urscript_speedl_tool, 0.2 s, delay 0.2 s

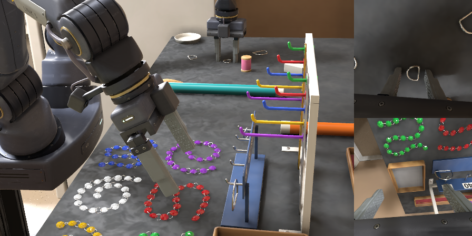R -17 380 645, 44 89 -9, 21 0 98, 110. L 127 532 1522, 0 100 0, 95 0 -32, 42. Camera 1395, -2 43 90, 100 5 0

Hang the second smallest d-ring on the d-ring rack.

speedl(in_tool([0.000, 0.000, 0.000, 0.00, 0.00, 0.00]), a=5) # right
rq_move(1) # right
speedl(in_tool([0.000, 0.000, 0.000, 0.00, 0.00, 0.00]), a=5) # left
rq_move(216) # left
